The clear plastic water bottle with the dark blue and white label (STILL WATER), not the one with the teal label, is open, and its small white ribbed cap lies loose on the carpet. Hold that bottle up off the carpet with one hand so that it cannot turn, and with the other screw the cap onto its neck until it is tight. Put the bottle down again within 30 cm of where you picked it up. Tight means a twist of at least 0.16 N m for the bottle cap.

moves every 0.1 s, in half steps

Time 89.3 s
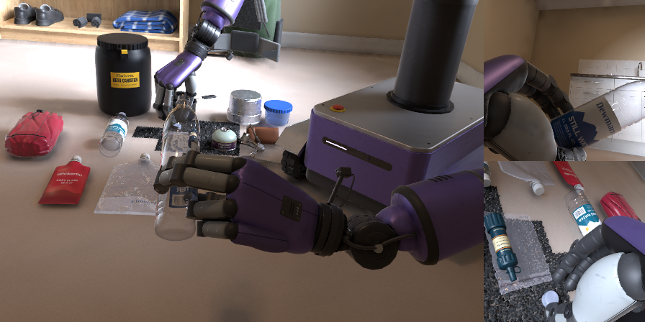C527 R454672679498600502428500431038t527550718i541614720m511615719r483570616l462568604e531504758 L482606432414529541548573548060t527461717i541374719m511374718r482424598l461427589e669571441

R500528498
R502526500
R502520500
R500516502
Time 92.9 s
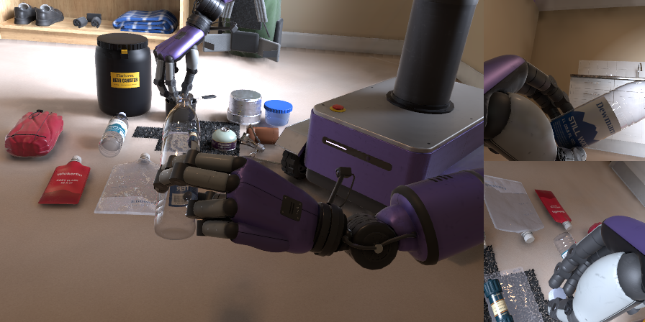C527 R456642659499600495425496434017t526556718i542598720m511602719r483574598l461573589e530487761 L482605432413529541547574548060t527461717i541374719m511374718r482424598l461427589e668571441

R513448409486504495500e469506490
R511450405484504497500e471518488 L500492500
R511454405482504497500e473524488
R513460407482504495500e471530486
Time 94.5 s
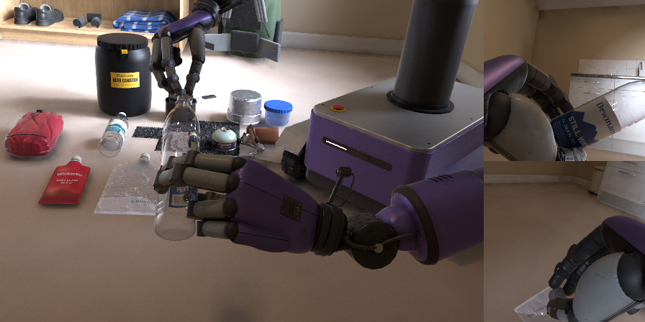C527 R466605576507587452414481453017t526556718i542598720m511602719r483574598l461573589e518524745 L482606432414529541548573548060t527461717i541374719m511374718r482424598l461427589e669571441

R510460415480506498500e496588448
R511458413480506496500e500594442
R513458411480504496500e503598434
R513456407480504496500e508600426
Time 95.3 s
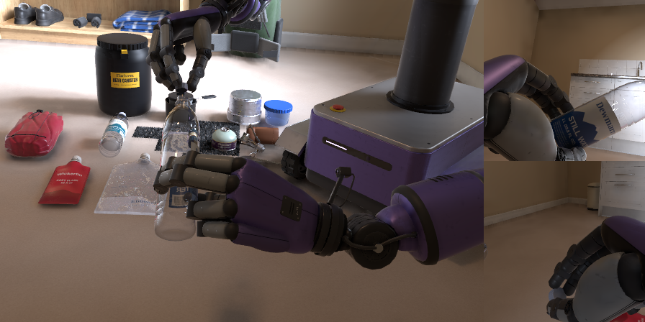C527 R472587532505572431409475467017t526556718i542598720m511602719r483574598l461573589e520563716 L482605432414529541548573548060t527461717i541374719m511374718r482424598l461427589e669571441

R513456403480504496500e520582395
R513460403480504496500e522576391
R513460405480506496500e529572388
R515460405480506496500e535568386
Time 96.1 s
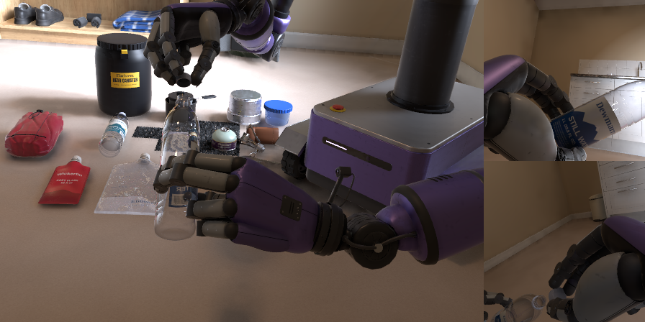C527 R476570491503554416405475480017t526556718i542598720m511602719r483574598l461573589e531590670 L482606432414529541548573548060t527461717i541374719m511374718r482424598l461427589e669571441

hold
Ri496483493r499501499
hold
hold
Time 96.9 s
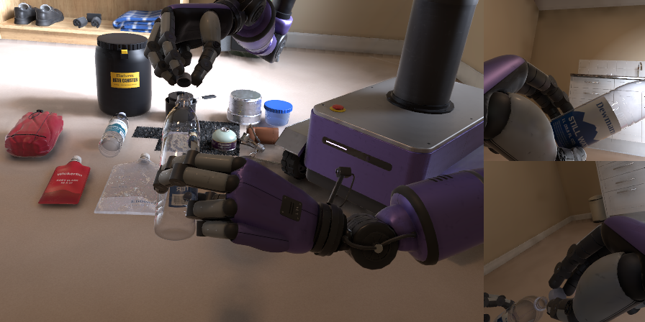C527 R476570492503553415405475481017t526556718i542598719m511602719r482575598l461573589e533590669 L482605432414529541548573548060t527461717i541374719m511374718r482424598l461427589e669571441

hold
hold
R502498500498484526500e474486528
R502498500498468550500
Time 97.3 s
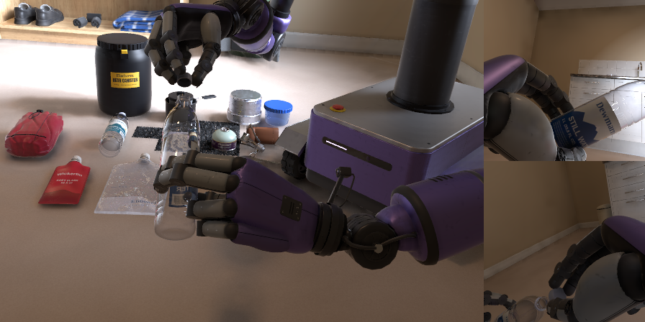C527 R477570491503554416411463473017t526556718i542598719m511602719r482575598l461573589e532590672 L482605432414529541548573548060t527461717i541374719m511374718r482424598l461427589e669571440

R500500504497462560500
R498496504495460562500
R498498504495458564500
R500498504495456566500
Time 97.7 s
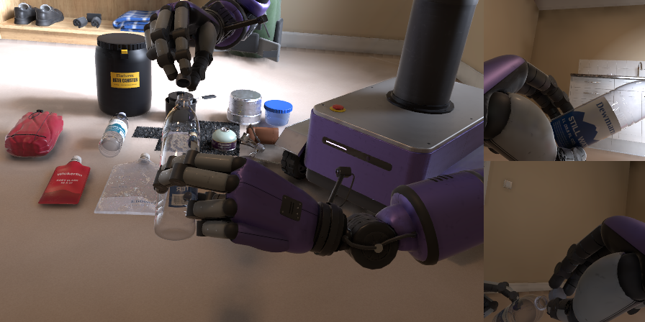C527 R477570491501554416451427453017t526556718i542598719m511602719r482575598l461573589e510576687 L482605432414529541548573548060t527461717i541374719m511374718r482424598l461427589e669571440

R500498504497452570500
R498498504496450574500
R496498506499450572500e385408483
R498498506499452568500
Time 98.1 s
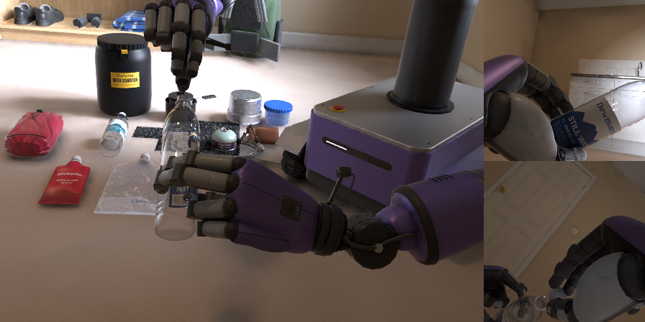C527 R477569491501552414516415449017t526556718i542598719m511602719r482575598l461573589e487558689 L482605432414529541548573548060t527461717i541374719m511374718r482424598l461427589e669571440

R500498506501452568500e415432457
R498500504503454568500
R498498504503454570500
R498496502503452570500e429442432
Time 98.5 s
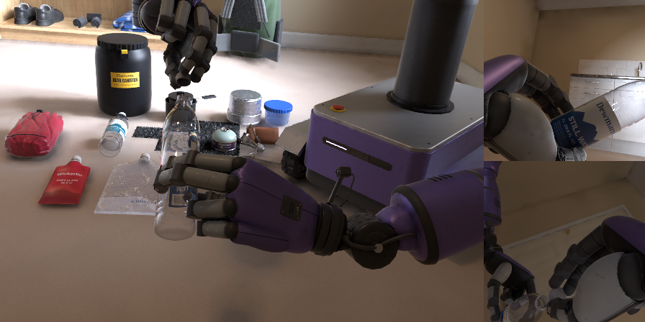C527 R477570491502550414572440466017t526556718i542598719m511602719r482575598l461573589e472545681 L482605432414529541548573548060t527461717i541374719m511374718r482424598l461427589e669571441

R498496504503452572500
R498496502504450577500
R496496502504450581500
R496494502504448583500
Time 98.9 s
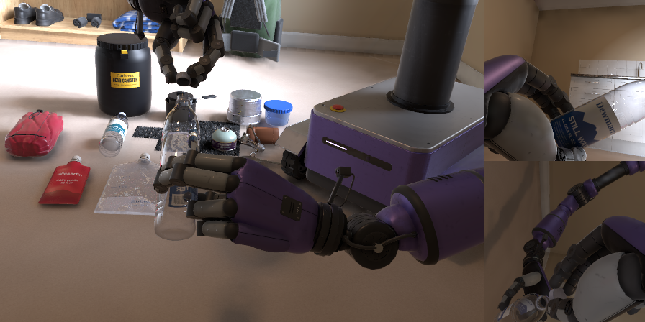C527 R477570491503550414600494499017t526556718i542598719m511602719r482575598l461573589e460533669 L482605432414529541548573548060t527461717i541374719m511374718r482424598l461427589e669571441

R498496502504446585500
R500494500503444589500
R498494500503444590500
R498494500503446592500
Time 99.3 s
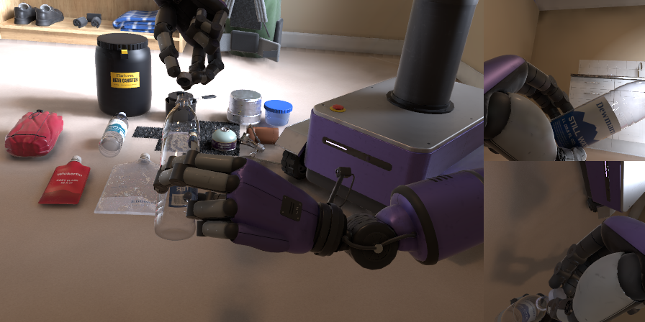C527 R476570492504550414573558537017t526556718i542598719m511602719r482575598l461573589e452520657 L482605432413529541548574548060t527461717i541374719m511374718r482424598l461427589e669571441

R500494500503446590500
R502494500503446590500
R500494500503446590500
R500494500501448590500
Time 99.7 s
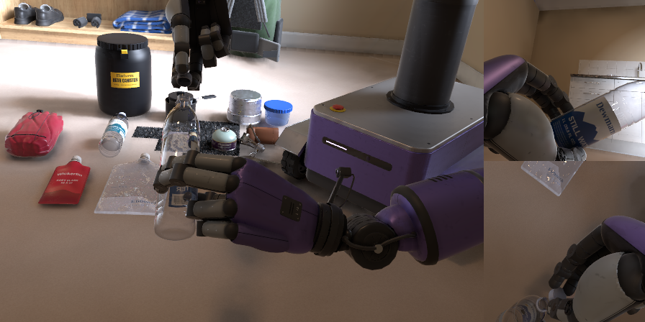C527 R476570492505551414499586551017t526556718i542598719m511602719r482575598l461573589e448512648 L482605432414529541548573548060t527461717i541374719m511374718r482424598l461427589e668571441

R502496500501450586500e491482457
R502496500502452582500t505536488m499483492
R502496500500454578500
R502494500498456576500
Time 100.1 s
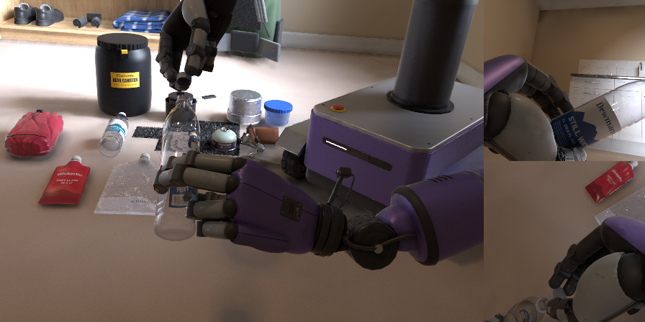C527 R476570491505553415431564536017t527556718i542598719m510602719r482575598l461573589e446508645 L482605432414529541548573548060t527461717i541374719m511374718r482424598l461427589e669571440

R505502492500470554500e500496480
R505512480500490522500e499494464
R504512474
R504512480502502498500
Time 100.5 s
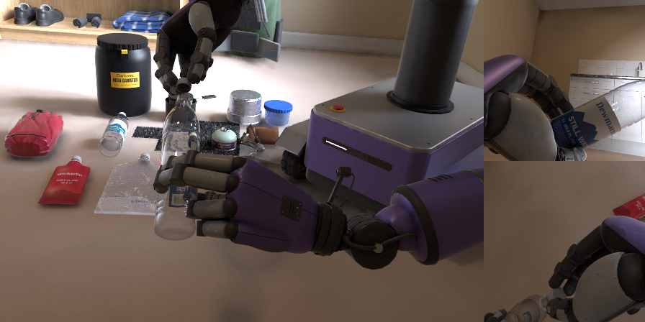C527 R476572488503553415418550528017t527556718i542598719m510602719r482575598l461573589e446507641 L482605432414529541548573548060t527461717i541374719m511374718r482424598l461427589e669571441

R503506490
hold
R502498500
hold
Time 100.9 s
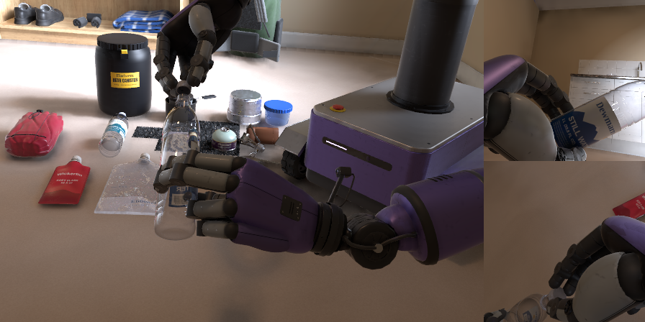C527 R477573486503553416418550529017t527556718i542598719m510602719r482575598l461573589e446508639 L482605432414529541548573548060t527461717i541374719m511374718r482424598l461427589e669571441

hold
R500502498496496498500
R497506492492490495500
R493510487490488493500
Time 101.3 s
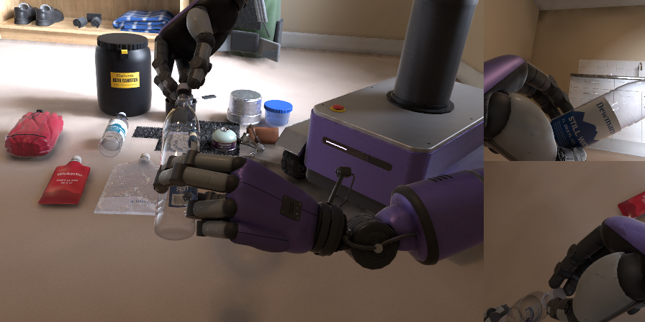C527 R477574485508551414418553523017t527556718i542598719m510602719r482575598l461573589e446508642 L482605432414529541548573548060t527461717i541374719m511374718r482424598l461427589e669571441

R493510489490488493500
R494506494494492496500
R498502498
R502498498
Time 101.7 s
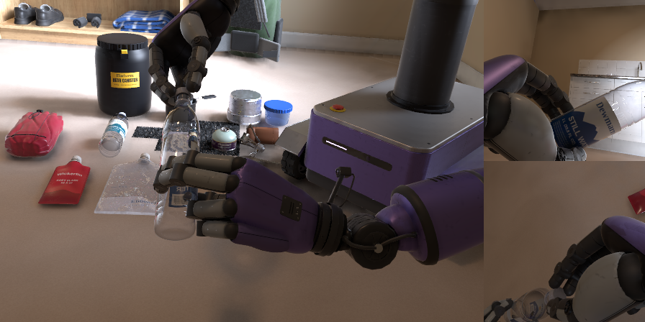C527 R476575483514547413419556517017t527556718i542598719m510602719r482575598l461573589e446508647 L482605432414529541548573548060t527461717i541374719m511374718r482424598l461427589e669571440

R508494497
R510494495502504502500
R508494495508510507500
R507498492509512509500
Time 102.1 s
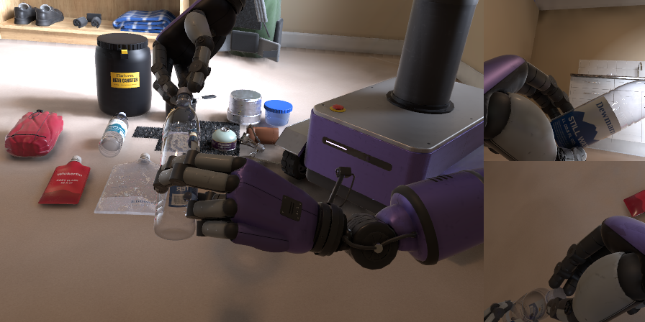C527 R477575482510549414419554521017t527556718i542598719m510602719r482575598l461573589e447509642 L482605432414529541548573548060t527461717i541374719m511374718r482424598l461427589e669571441

R507498490509512509500
R505502490508508505500
R501504492504506502500
R498502494
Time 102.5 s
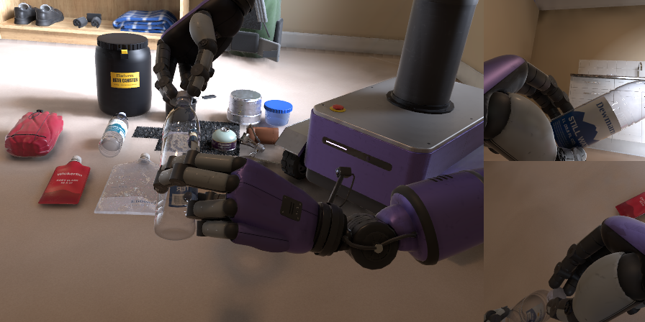C527 R477576480502554416418549530017t527556718i542598719m510602719r482575598l461573589e447510632 L482605432414529541548573548060t527461717i541374719m511374718r482424598l461427589e669571441

Rt503536488i495482493m500484492
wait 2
Rt503535489i496483494m499485493
Rt501517496i498492497m500493497
Rt500499500i501500500m500499500l500500501
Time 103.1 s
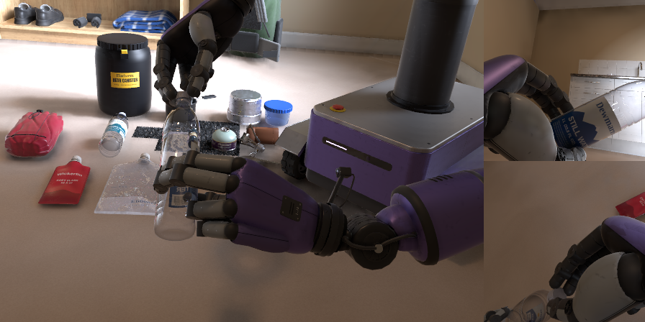C527 R477576480502554416418549530018t527556718i541599720m511602719r482575598l461573589e447511632 L482605432414529541548573548060t527461717i541374719m511374718r482424598l461427589e669571440

Rt500498500i500501500m500501500l500500501
Rt500498500i500503500m500503500l501500500
Rt500498500i499504500m500504500l501500500
Rt500496499i500510500m500506500r500497504l501498504
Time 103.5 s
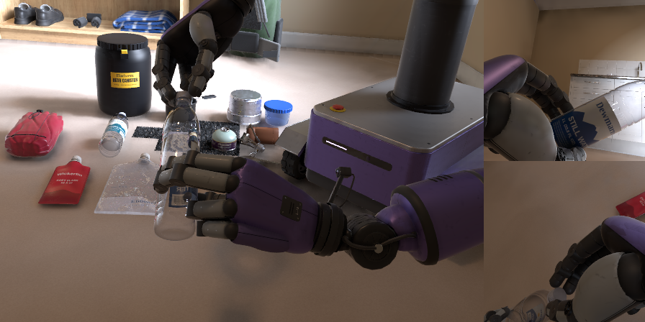C527 R477576480502554416418549530024t526553719i542601720m511605719r482575598l461573589e447511632 L482605432414529541548573548060t527461717i541374719m511374718r482424598l461427589e669571441

Rt500498499m500505500r500498507l501498506
Rt500502499i500505500m500503500r501495508l502497509
Rr500498510l501500506
Rt500503500r500499508l501498508
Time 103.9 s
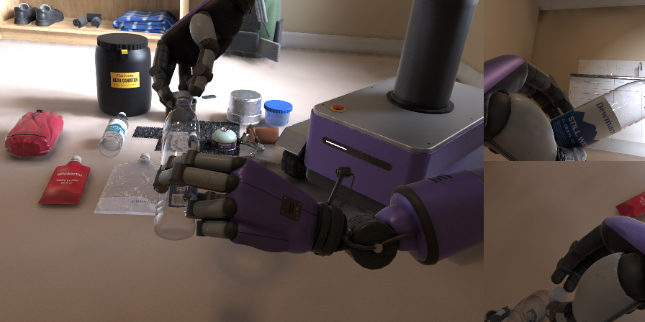C527 R477576480502554416418549530031t526552718i542610720m511610719r483570608l462570598e447511632 L482605432414529541548573548060t527461717i541374719m511374718r482424598l461427589e669571441

R502500498r500501506l501498505
R504504494r500500504l501498504
R504504494r500500503
hold
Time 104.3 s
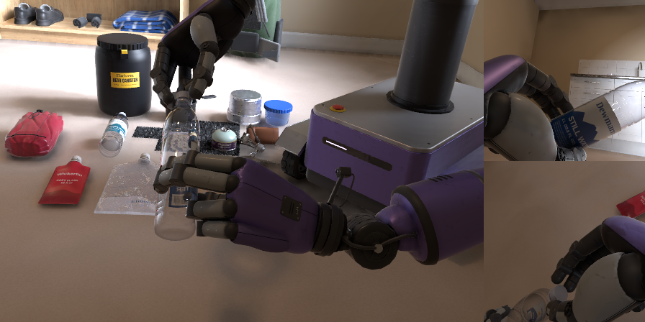C527 R478577479503554416418549530030t527554718i541610720m511610719r483570614l462568604e448511631 L482605432414529541548573548060t527461717i541374719m511374718r482424598l461427589e669571441

R500498500
hold
Rt500501500i500498500m500499500
Rt500505500i500494500m500495500
Ri500494500
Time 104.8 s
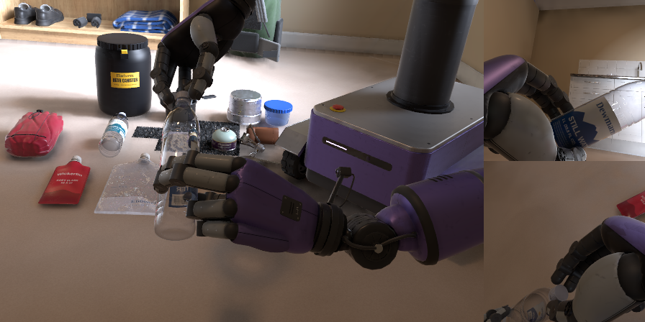C527 R478577479502554416418549530028t527554718i541609720m511609719r483570615l462568604e448511631 L482605432414529541548573548060t527461717i541374719m511374718r482424598l461427589e669571441

Rt500505500i500494500m500495500
Rt500502499i500498499m500500499
Rt501514495i499493497m500495497r500500497l501501498
Rt502526491i498488495m499489495r500500495l501501495
Rt502528491i497486495m499488495r500500495
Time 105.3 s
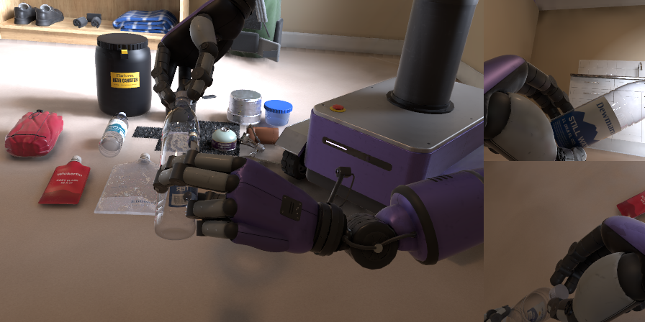C527 R478577479502554416418549530020t527558717i542604719m511605718r483570613l463569602e448511631 L482605432414529541548574548060t527461717i541374719m511374718r482424598l461427589e669571441

Rt502521494i498489497m500490497r500500495l501501496
Rr500501495l501501496
Rm500490496r500501495l501501496
R502498502502512480500t502522493r500501495l500501496e501500492
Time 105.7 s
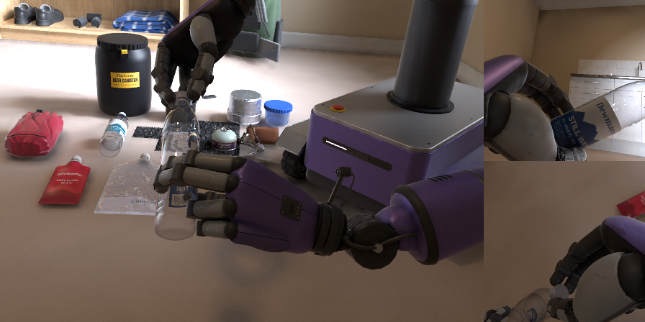C527 R478577479502554416418549530020t527559717i542604720m511605719r483571606l463570596e448511631 L482605432414529541548574548060t527461717i541374719m511374718r482424598l461427589e669571441

R500498502502534448500i497489496r499501495l500501496
R500496500502548424500t503526492i497487496m499488495r499501495l500501496
R500496500503552414500t503529490i497485495m499487494r499501496l500501496
R500496500501552414500t503531490m499486494r500502497l500501497e507520513
